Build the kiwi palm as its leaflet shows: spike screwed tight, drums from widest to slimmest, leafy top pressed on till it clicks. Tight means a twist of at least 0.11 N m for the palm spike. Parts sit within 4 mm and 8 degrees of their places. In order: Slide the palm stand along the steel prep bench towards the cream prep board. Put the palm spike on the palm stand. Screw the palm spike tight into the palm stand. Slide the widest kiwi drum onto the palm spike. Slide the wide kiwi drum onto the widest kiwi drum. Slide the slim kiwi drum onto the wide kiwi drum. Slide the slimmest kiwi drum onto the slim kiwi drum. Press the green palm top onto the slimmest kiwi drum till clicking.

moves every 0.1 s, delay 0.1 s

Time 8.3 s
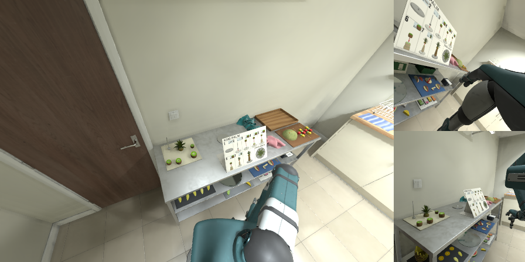C544 R587734318527588539558453567096t515488623i521606624m504606625e598637325

hold
R499495505500499502500
R498487513499498505500
R496476524498497509500
R494467533498497513500
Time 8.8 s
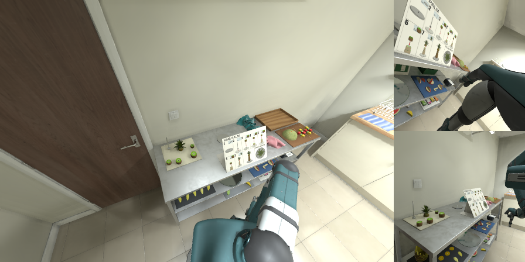C544 R586730321522590539558456568096t515488623i521606624m504606625e597633327

R492461539497497515500
R490459541496497516500
R488458542495497515500
R485458541494498515500
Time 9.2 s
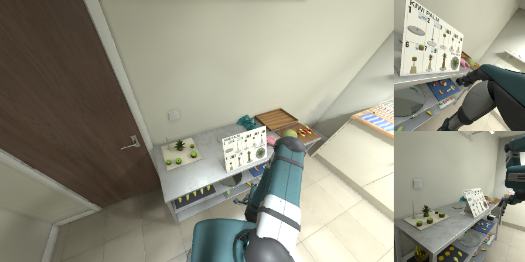C544 R582715337501594535563473572096t515488623i521606624m504606625e587600332

R482458541493498514500
R479460540493498513500
R477460539493499513500
R475461539492499512500
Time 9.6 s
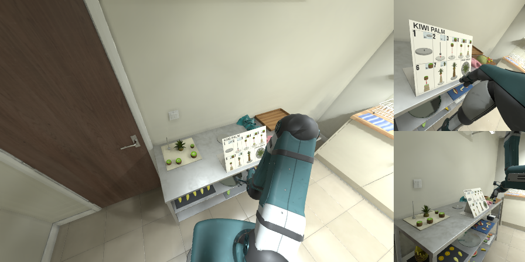C544 R574698354482595526565492576096t515488623i521606624m504606625e571566323

R473461538491499511500
R471461536491500510500
R468462534491500510500
R465463533490500509500
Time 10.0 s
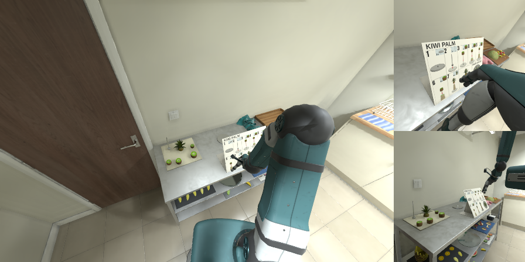C544 R564684367468594516565509576096t515488623i521606624m504606625e558549308

R464464532490500508500
R465466530491501507500
R470471525492501505500
R477478520494501504500
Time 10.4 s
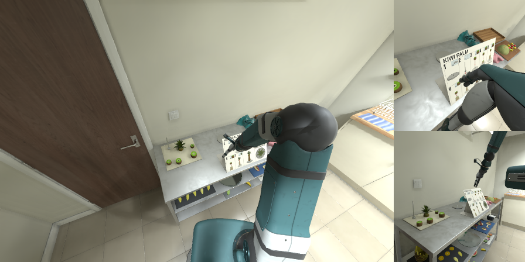C544 R548667381457590502563528572096t515488623i521606624m504606625e551544301

R485487512496501502500
R493494505498500501500
hold
hold
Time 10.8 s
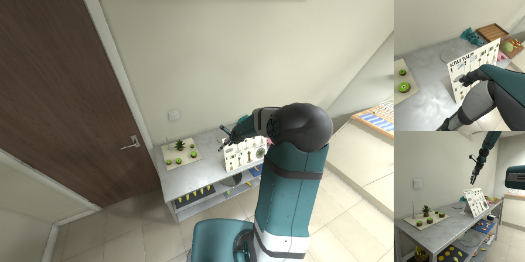C544 R543662385455589498563533570096t515488623i521606624m504606625e548544301

hold
B500500497
B500500491
B500500481
B500500470
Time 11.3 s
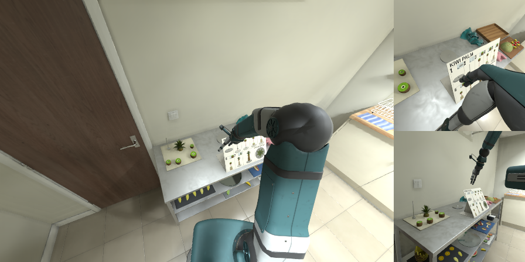C544 R543662385455589498563533570096t515488623i521606624m504606625e548544301

B500500460
R501500500 B500500452
R501500500 B500500444
R501500500 B500500437
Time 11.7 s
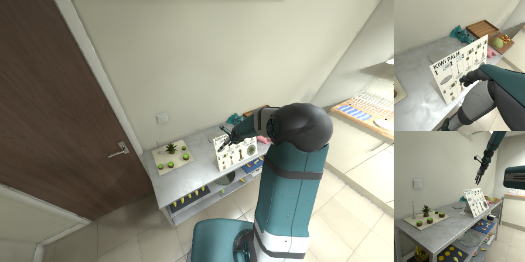C544 R543662385455589498563533570096t515488623i521606624m504606625e548544301

B500500430
R501500500 B500500425
R501500500500501500500 B500500421
B500500418
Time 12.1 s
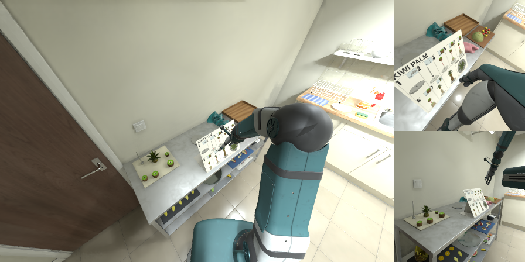C544 R543662385455589498563533570096t515488623i521606624m504606625e548544301

B500500415
B500500413
B500500414
B500500417
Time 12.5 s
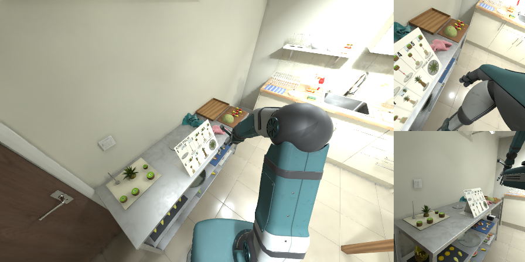C544 R543662385455589498563533570096t515488623i521606624m504606625e549544301

B500500420
B500500423
B500500428
B500500434
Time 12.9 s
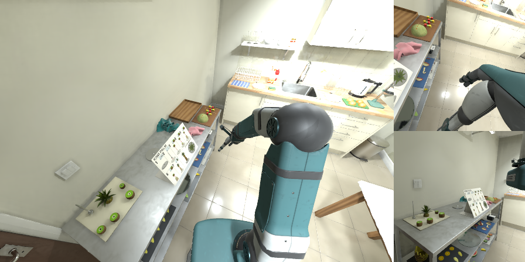C544 R543662385455589498563533570096t515488623i521606624m504606625e548544301

B500500441
B500500450
B500500459
R499500500 B500500468
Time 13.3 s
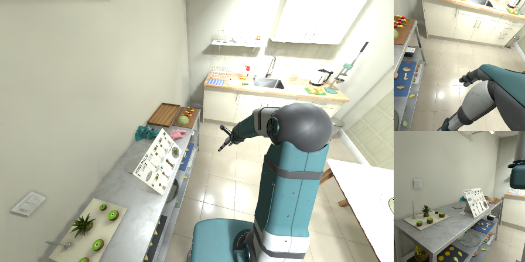C544 R543662385455589498563534570096t515488623i521606624m504606625e548544301

B500500476
B500500487
R499500500500499500500 B501500498
B506500509
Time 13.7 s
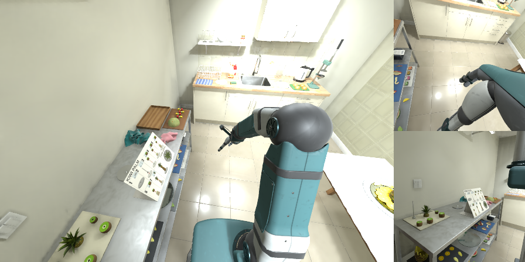C544 R543662385454589498563534570096t515488623i521606624m504606625e548544301

B514500521
B523501534
R500501502 B531501545
B537502553
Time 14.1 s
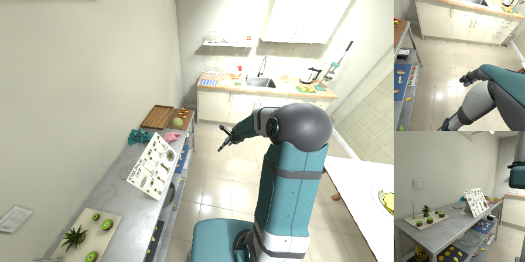C544 R542662385455589498563533571096t515488623i521606624m504606625e548544302

R499500500 B544502562
B548503570
R499501501 B553504576
B555504580
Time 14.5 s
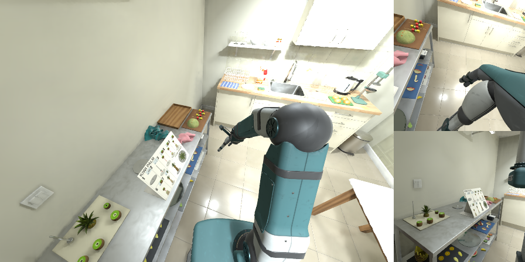C544 R542662385455589498563533571096t515488623i521606624m504606625e548544301

B557504580
B557504581
R499499500 B557504581
B555504578
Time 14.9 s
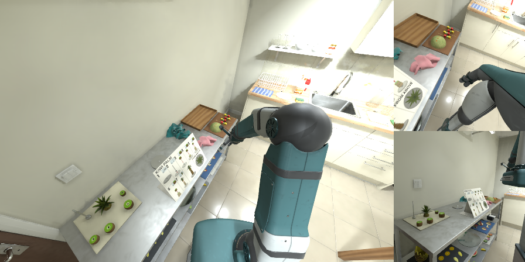C544 R542662385455589498563533570096t515488623i521606624m504606625e548544301

B552504574
B547504568
B542503559
B535502548
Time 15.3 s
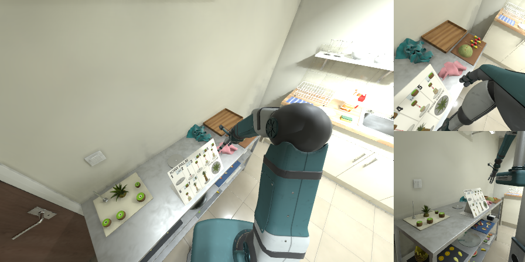C544 R542662385455589498562534570096t515488623i521606624m504606625e548544300

R501500498 B528502539
B520501530
R501499499 B512501517
hold
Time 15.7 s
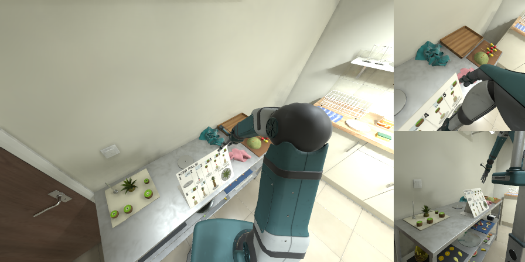C544 R542663384455589498563534570096t515488623i521606624m504606625e548544300

hold
hold
R500500499
hold
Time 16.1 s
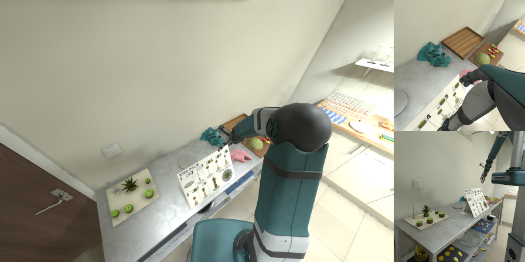C544 R542662385455589498563533570096t515488623i521606624m504606625e548544301

hold
hold
R491500505498500501500
R480500511496499502500
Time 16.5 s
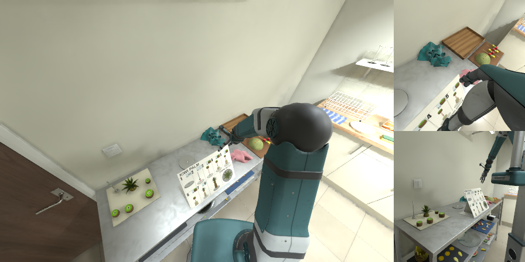C544 R543662385455589498563533570096t515488623i521606624m504606625e548544301

R468501518494499502500
R461504521492499503500
R457508523492499502500
R456514524492499502500
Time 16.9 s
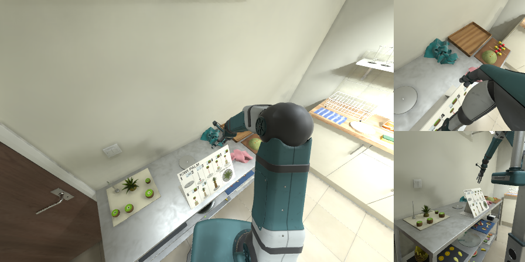C544 R533663389453588492561540569096t515488623i521606624m504606625e544548307

R457519523493499501500
R458523522494499501500
R459525521494499501500
R460526520494499500500
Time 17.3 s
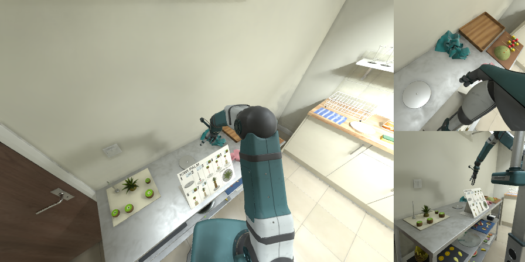C544 R513670399451585480559549564096t515488623i521606624m504606625e537559319

R460526520494500500500
R460526521495500500500
R461526520495500500500
R463525519495500499500
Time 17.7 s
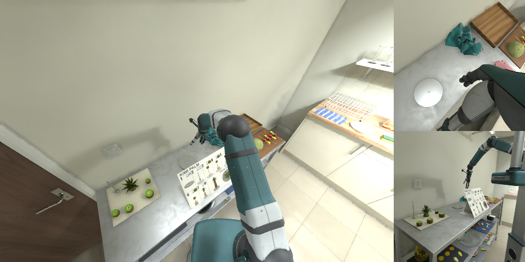C544 R499680406451583472559554560096t515488623i521606624m504606625e528575330

R470520515496500499500
R478514511498501500500
R489507506
R497502502500500500500
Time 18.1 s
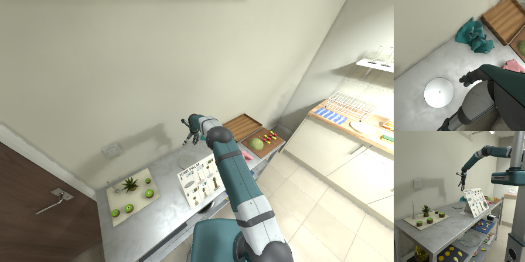C544 R484689413453581466559558556096t515488623i521606624m504606625e521592336

R500499500
hold
hold
R500504500e500503500
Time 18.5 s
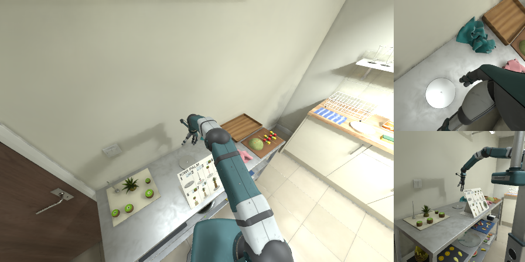C544 R483690414453581466559558556096t515488623i521606624m504606625e520594337

R500512500e500511500
R500520500e500519500
R500526500e500524500
R500525500e500523500
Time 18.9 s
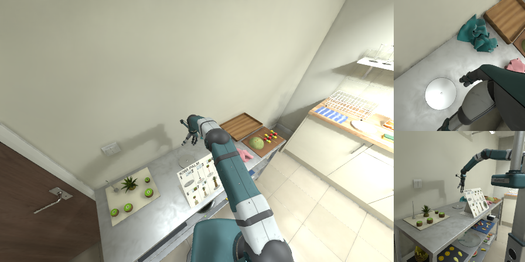C544 R483691414452581466559558556096t515488623i521606624m504606625e520593337

R501521500e500520500
R501518500e500518500
R500518500e500518500
R500517500e500517500
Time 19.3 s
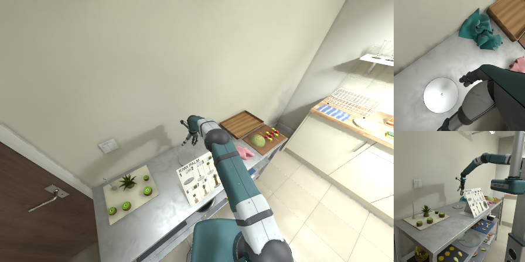C544 R483692414452581466559558556096t515488623i521606624m504606625e520594337

R500515500e500516499
R500516500e500517499
R500514500e500516499
R500508500e500510499
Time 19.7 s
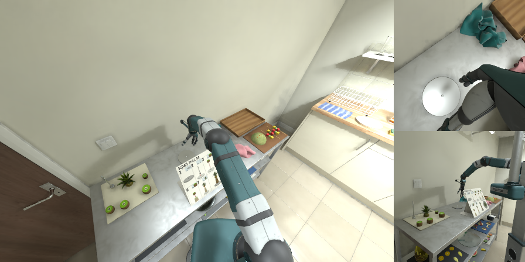C544 R483692414452581466559558556096t515488623i521606624m504606625e520594337

Re501504499
hold
hold
hold
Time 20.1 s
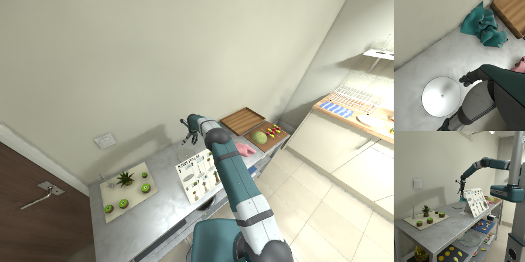C544 R483690414452581466559558556096t515488623i521606624m504606625e520594337

R503512503501500500500
R506524507502499500500
R508537511502497500500
R508542513502497500500
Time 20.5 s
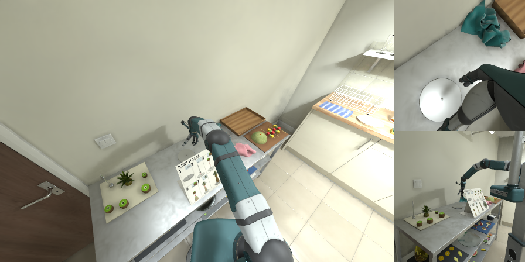C544 R485696416453582467558557557096t515488623i521606624m504606625e520597338

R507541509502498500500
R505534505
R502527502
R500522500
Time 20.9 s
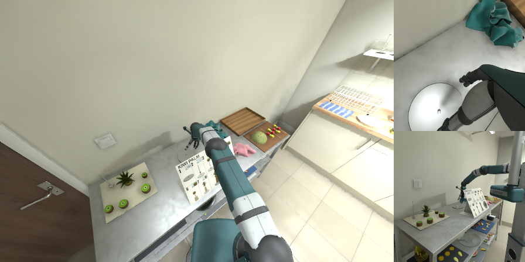C544 R487712419454582467557556560096t515488623i521606624m504606625e521612341

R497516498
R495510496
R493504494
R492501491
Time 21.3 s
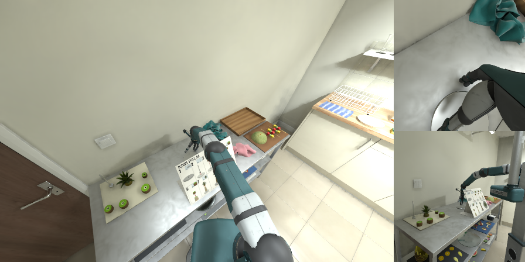C544 R486718418453582467557556560096t515488623i521606624m504606625e521618341

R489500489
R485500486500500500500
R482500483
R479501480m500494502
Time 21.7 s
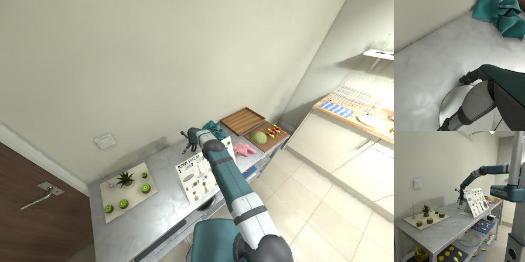C544 R482717415453582467556556560096t515488623i521606624m504612624e518614340

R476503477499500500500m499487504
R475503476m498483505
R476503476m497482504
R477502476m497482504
